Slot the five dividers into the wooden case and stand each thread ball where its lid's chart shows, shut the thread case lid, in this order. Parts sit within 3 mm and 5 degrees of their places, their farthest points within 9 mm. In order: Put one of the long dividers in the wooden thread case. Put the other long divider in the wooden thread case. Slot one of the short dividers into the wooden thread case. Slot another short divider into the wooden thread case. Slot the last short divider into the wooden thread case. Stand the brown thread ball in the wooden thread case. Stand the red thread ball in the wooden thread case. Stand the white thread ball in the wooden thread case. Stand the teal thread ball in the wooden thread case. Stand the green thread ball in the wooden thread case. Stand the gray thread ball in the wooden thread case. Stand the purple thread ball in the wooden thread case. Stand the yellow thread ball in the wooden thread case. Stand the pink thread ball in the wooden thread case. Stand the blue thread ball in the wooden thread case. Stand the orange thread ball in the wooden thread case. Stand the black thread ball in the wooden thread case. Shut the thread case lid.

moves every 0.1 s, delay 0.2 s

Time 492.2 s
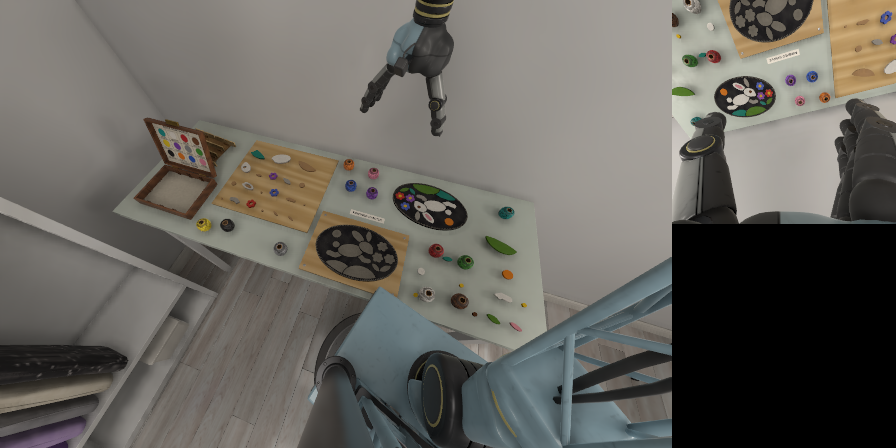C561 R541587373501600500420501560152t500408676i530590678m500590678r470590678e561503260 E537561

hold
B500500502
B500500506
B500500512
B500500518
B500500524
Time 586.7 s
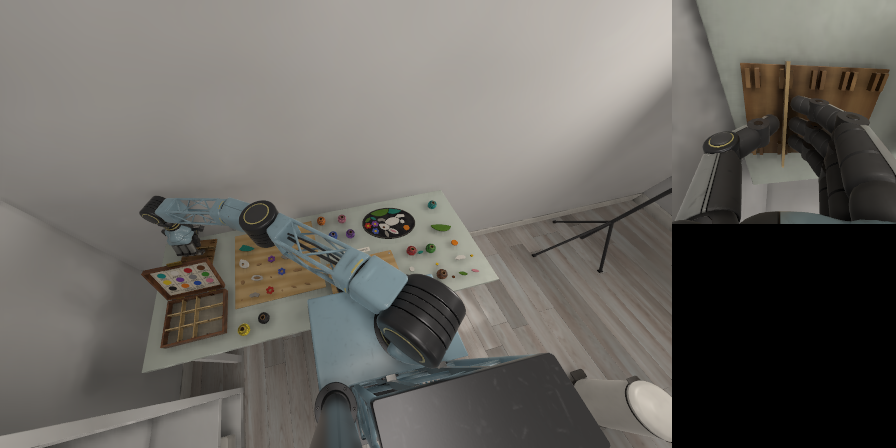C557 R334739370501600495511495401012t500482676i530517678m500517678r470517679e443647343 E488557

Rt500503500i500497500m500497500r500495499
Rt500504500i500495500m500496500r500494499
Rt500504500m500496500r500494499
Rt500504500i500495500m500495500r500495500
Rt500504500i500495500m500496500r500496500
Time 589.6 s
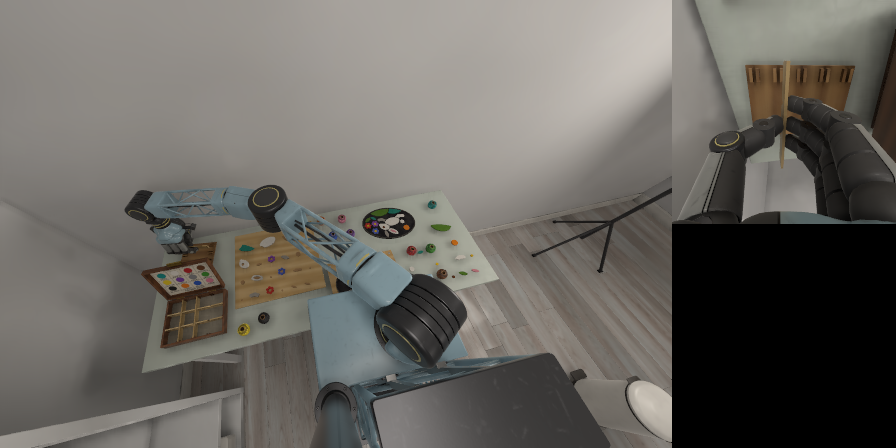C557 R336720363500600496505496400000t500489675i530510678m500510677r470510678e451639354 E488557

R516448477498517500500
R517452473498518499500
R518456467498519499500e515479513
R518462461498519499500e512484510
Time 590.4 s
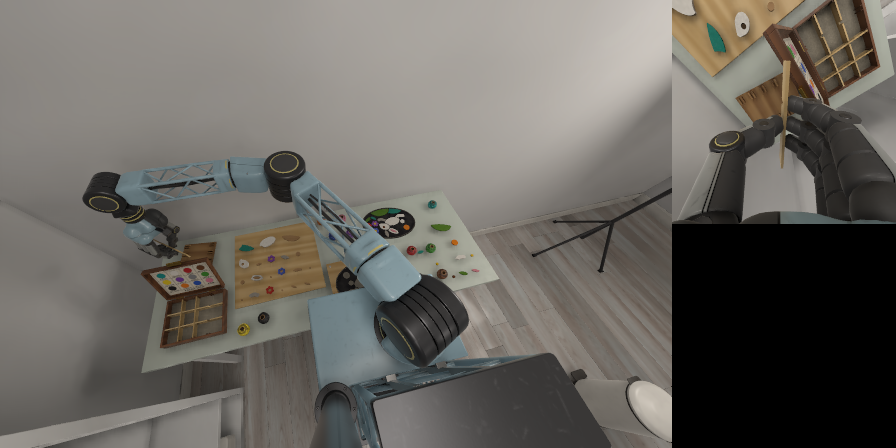C557 R349681341497600495457494410000t500489675i530510678m500510677r470510678e464619367 E488557

R521502449498520500500e502500502
R521512450498519500500e502506502
R522521453499519500500e502511502
R523532460498520500500
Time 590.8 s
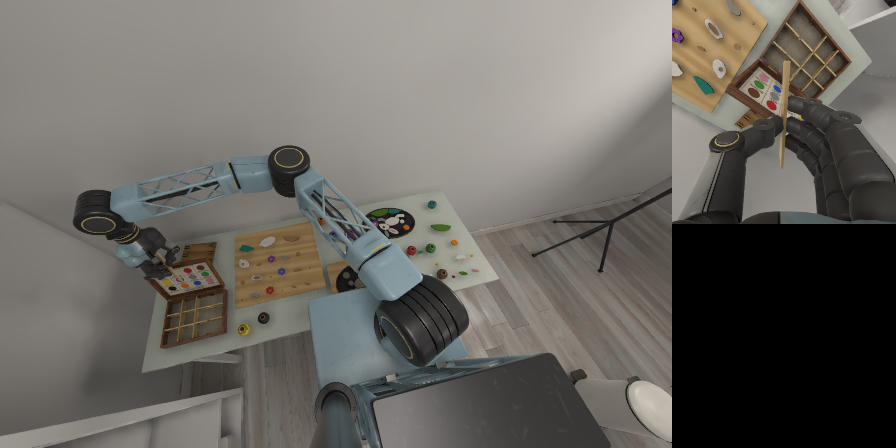C557 R356678321495600495433493426000t500489675i530510678m500510677r470510678e466617369 E488557

R522541467498519500500i500484493m500484493e502521503
R519547474498518500500
R516552481499517500500e502529501
R512554487499517500500e502532500
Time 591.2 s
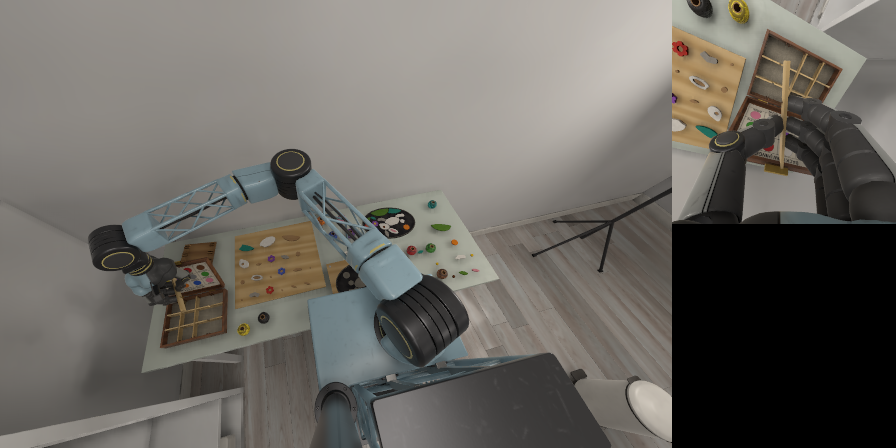C557 R365690304492600495416491447000t500489675i530510678m500510677r470510678e467623371 E488557

R510556491499515500500e502533499
R507553495500512500500e502531498
R504546497500509501500e501527497
R502536499500506501500e503520499
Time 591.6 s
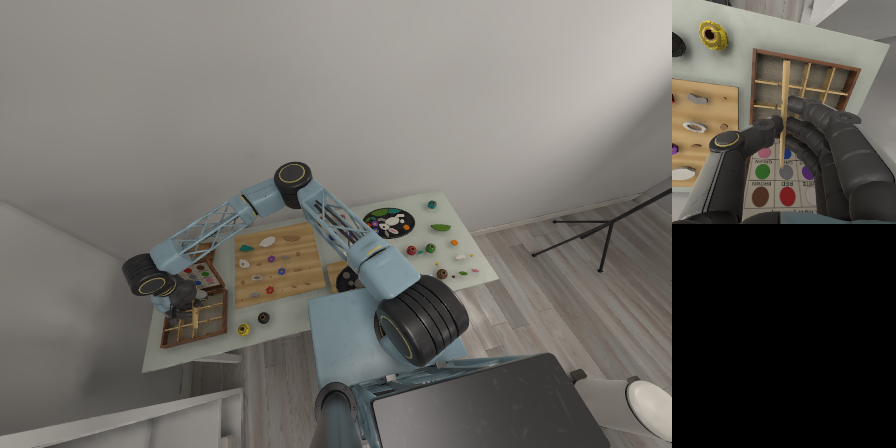C557 R371715297491600497405491470000t500489675i530510678m500510677r470510678e468638370 E488557

R501525500e501515498
R501515500e501509499
R500506500
hold
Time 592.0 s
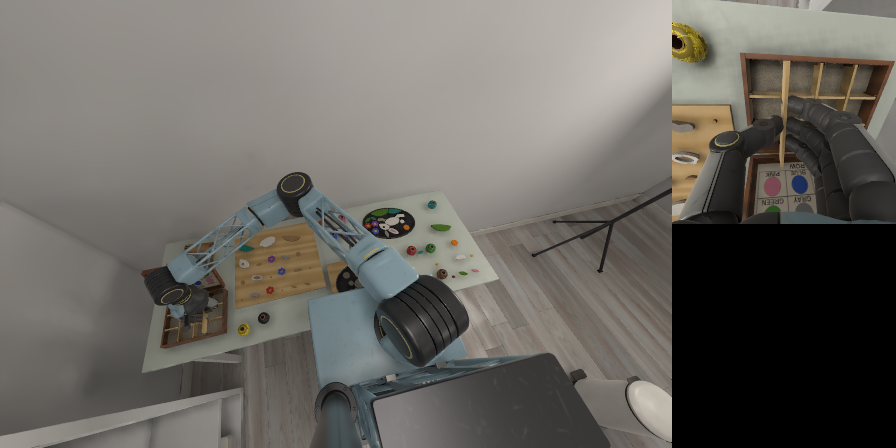C557 R372729297491600497403490477000t500489675i530510678m500510677r470510678e468645369 E488557

hold
hold
R500500500
R499500500499500501500
R499502500499500502500
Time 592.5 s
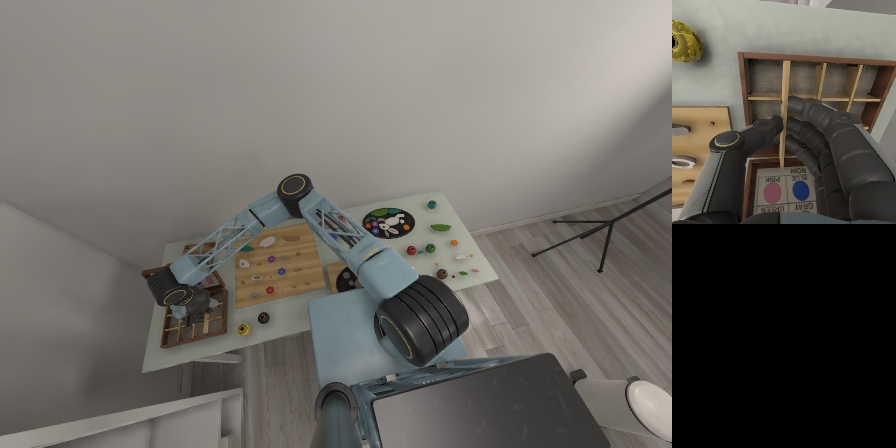C557 R372730297490599497403490477000t500489675i530510678m500510677r470510678e469645369 E488557

R499503500
R500504500
R500505500
R500505500
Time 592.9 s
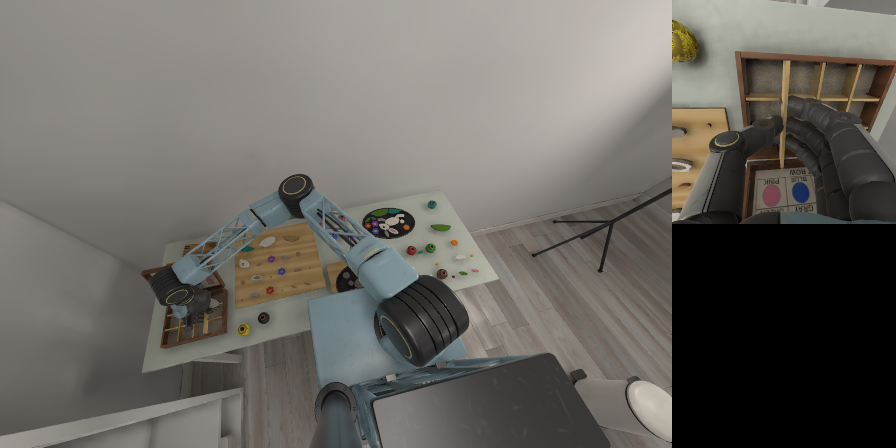C557 R371731297489599496403488477000t500489675i530510678m500510677r470510678e469646370 E488557

R500505500
R500504500
R501505500
hold
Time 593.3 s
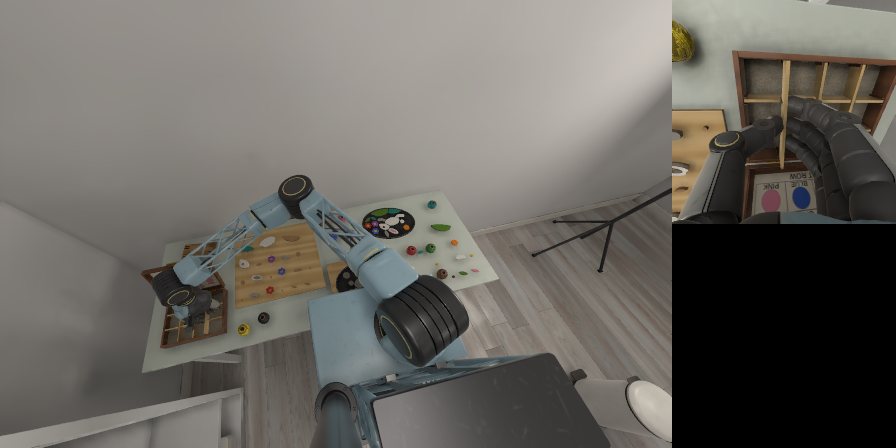C557 R371733297489599496403488477000t500489675i530510678m500510677r470510678e469646370 E488557

R500503500
hold
hold
R500500500
Rt500525486i500484492
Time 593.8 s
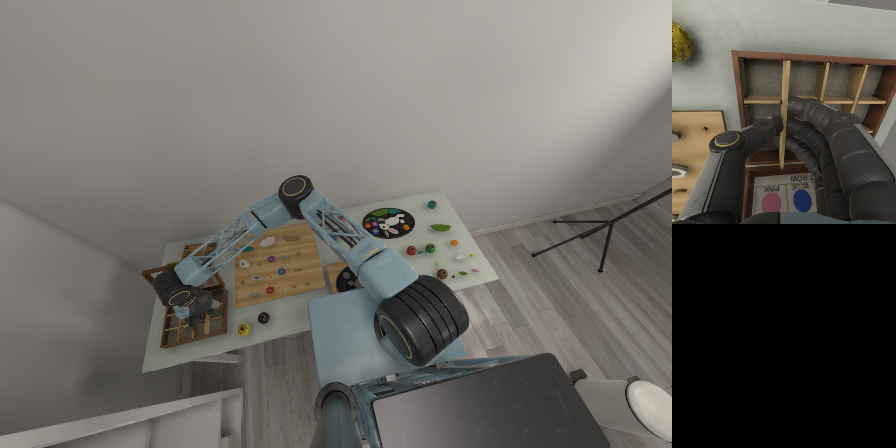C557 R371734297489599497403488477000t500489675i530509678m500510677r470510678e469647369 E488557

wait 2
Rt500516493i500490496m500490496r500490496
Rt500503499i500498500m500498500r500498500
Rt500499500i500501500m500501500r500501500
hold
Rt500500499i500501499m500501499r500501499
Rt500500499
Rt500497500i500504500m500504500r500504500
Rt500496500i500504500m500504500r500504500
Rt500496500
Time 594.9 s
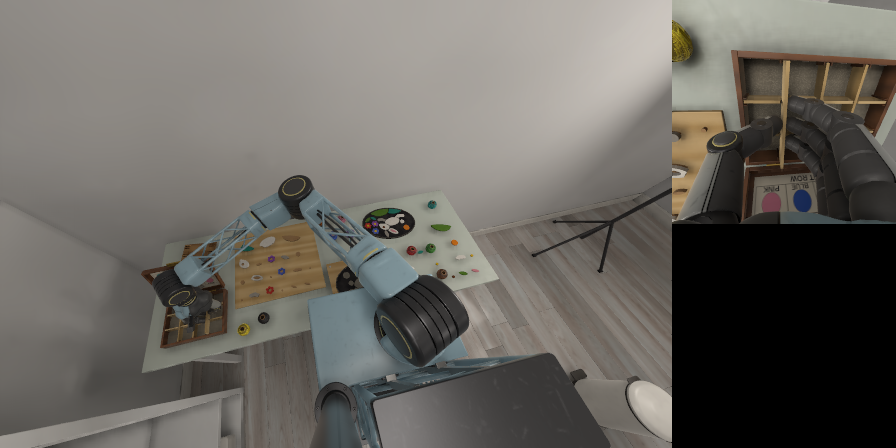C557 R371734297489599496403488477003t500486675i530512677m500512677r470512678e469647369 E488557

Rt500498500i500502500m500502500r500502500
hold
Rt500499500i500501500m500501500r500501500
Rt500499501
hold
R500498500t500499501i500501501
R501494500
